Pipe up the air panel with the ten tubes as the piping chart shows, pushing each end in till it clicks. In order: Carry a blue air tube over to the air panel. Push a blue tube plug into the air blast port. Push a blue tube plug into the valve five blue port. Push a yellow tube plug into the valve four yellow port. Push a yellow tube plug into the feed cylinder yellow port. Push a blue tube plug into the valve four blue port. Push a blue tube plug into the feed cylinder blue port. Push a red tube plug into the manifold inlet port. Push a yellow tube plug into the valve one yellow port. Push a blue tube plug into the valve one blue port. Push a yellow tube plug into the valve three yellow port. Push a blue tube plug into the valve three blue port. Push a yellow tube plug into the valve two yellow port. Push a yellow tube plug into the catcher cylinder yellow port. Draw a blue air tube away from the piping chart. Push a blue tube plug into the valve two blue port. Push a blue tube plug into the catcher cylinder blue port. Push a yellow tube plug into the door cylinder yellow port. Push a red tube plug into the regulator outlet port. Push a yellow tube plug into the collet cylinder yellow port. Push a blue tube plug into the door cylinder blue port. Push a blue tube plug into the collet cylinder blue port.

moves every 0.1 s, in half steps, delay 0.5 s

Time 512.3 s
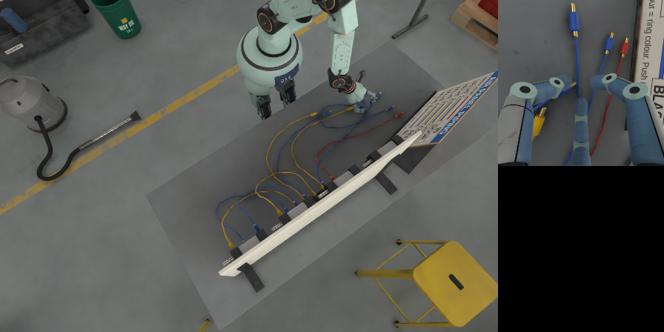C568 R608801438566575494529467410028t500478647i519511646m481512646e552670459

R533504484504470488500
R531510485504472488500
R527516486505474490500
R520520491504480492500
R511520494502486493500
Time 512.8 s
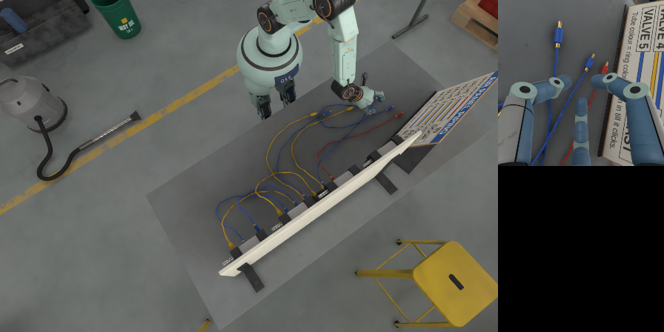C568 R617795434572568514549463421029t500478647i520511647m480512646e550674453

R503512497
hold
R501500502
hold
hold
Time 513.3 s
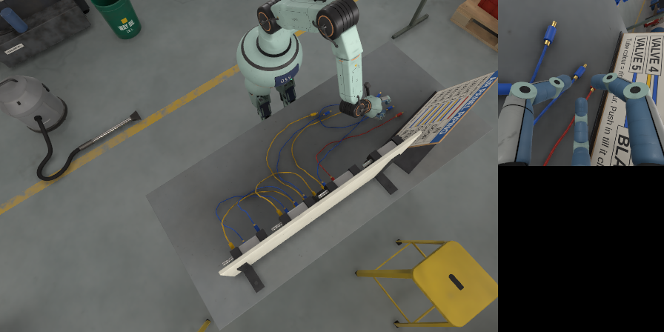C568 R624798431572560534564461434029t500478647i520511647m480512646e554686445

hold
R512504504
R527508510
R539514514
R541520515500502500500
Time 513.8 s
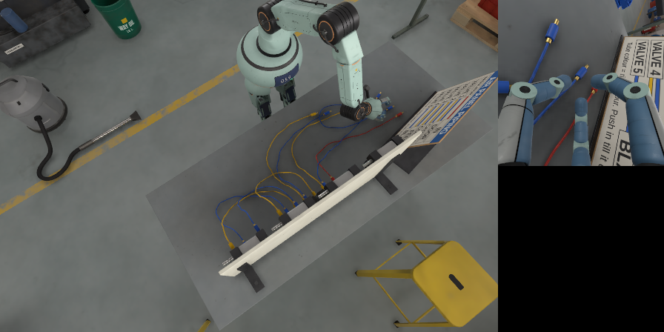C568 R625800431572559536565459436029t500478647i520511647m480512646e555688444

R537528515
R527530512
R515530505
R505524502t500506500i495497500m504497500
R501520502t500510501i490494500m508494501
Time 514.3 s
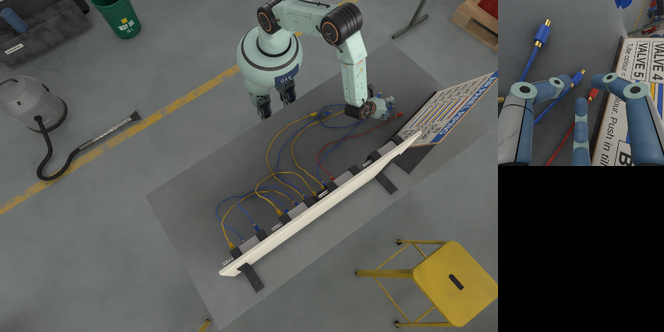C568 R631802433572559536565460436029t500478647i520511647m480512646e558690445

R502520499i490494500m507493501
R504516499t500497501i497498498m499496499
R504516499t500497499i496498496m501493496
Rt500500498i494497494m505490494
Ri494497496
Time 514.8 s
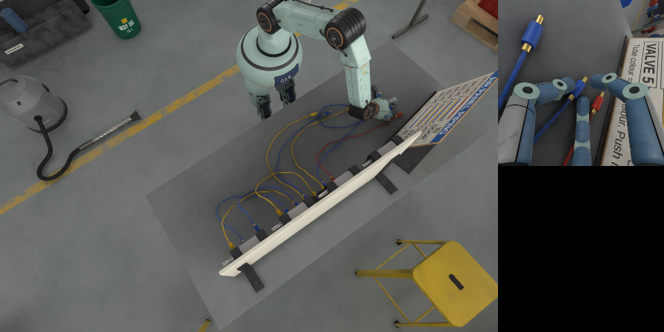C568 R636808435573558536564459435020t500486644i518510647m486513645e563696445

R501510497t500501500m505490496
R501508497
hold
R501506497
hold
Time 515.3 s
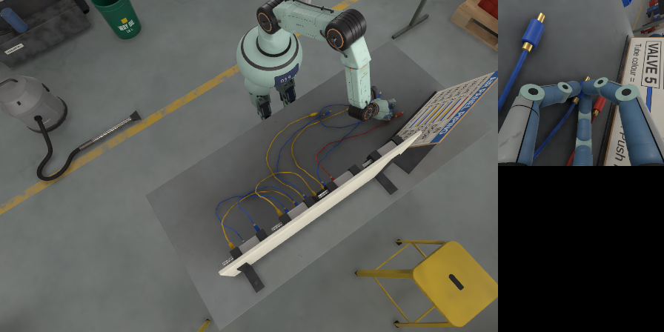C568 R636809435573558536564459435007t500491642i509505643m490513645e563697445

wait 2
R500502500
R500496500
R500488500
R499478498i501500501m504494497
R497466499t500502500i506503504m500497500
R495458498t500503499i505502503m501497499
R492454496t500501500i503502502m499498501
R494456496t500502499i499500500m500497500
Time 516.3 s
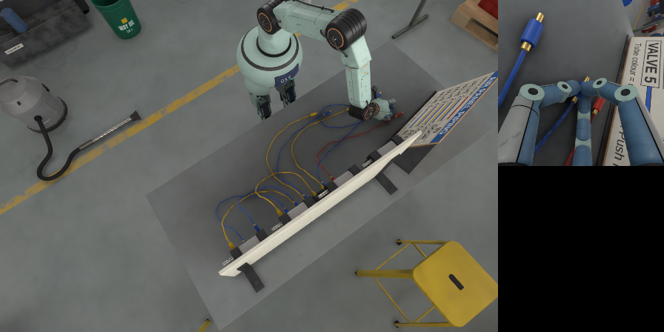C568 R636808435573558536564459435006t500489644i507504642m490511645e563696445

R497472499i499500500
Rm502497499
R500500500
hold
R497496499m502498499
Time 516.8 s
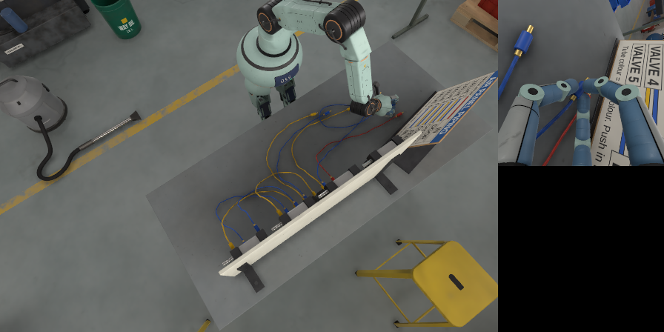C568 R635799435573558535564459435010t500487645i511505645m489510645e560689447

R488478496501504497500
R475458490501508497500
R462438482502514495500
R451428475504518492500
R440428468504522492500
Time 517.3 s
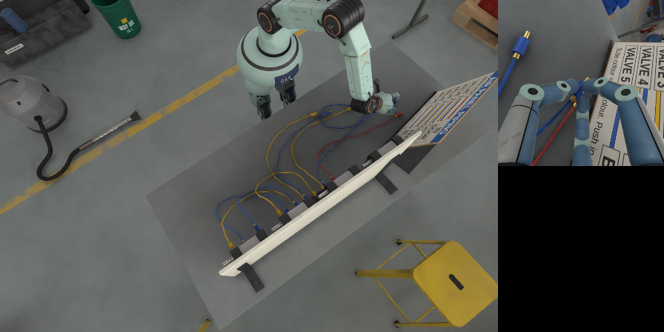C568 R635795435573558536564459435010t500487645i510505644m488510646e559686448

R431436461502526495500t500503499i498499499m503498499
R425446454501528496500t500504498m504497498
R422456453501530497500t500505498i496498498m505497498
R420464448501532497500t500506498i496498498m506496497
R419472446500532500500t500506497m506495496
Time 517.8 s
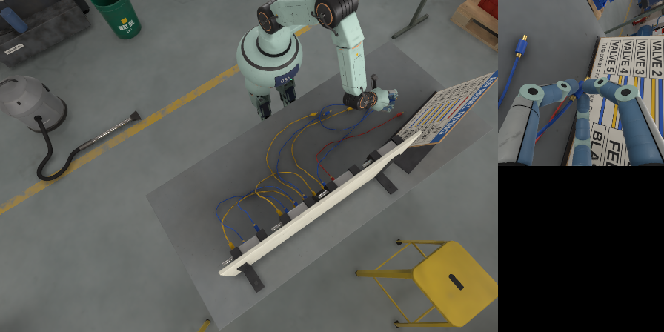C568 R627783431578555529556458428010t500488645i510505644m488510646e550676451

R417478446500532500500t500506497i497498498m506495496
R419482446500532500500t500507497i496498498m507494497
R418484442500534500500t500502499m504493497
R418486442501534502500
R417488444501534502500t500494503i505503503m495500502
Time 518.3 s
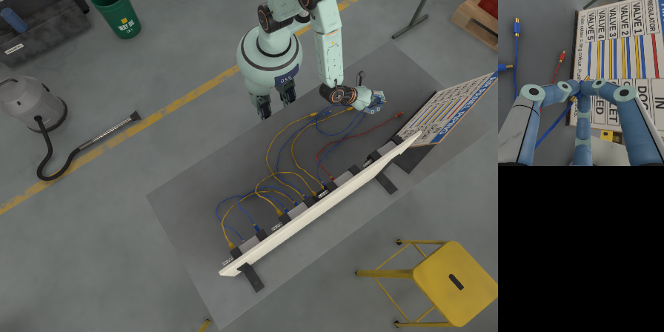C568 R607769418585551507533457416006t500489644i507504643m490511646e534663455

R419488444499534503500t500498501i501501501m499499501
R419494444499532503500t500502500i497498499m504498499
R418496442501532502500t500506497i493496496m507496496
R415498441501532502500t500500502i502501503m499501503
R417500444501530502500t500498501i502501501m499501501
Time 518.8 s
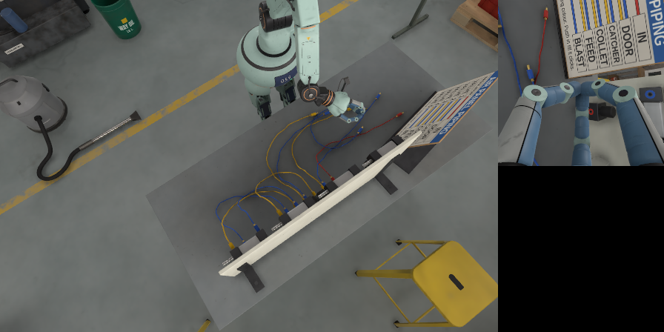C568 R584764402584552481506458410000t500492643i506503643m493505643e522658458

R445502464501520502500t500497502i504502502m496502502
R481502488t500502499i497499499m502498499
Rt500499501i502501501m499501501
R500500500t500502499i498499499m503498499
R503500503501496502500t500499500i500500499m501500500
